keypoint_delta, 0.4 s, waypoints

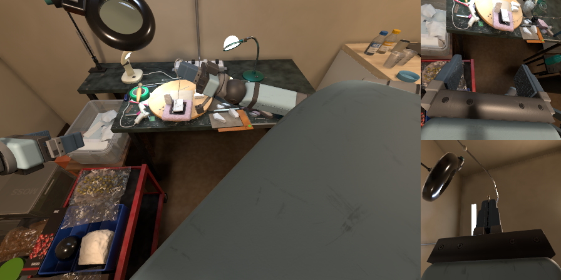R -79 237 440, -90 -44 -2, 5 -7 -100, 0. L -379 319 251, 21 53 82, 98 -13 -16, 94. Camera 1406, 0 79 62, 100 0 0

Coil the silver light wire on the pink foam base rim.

R470477465479558478489534478
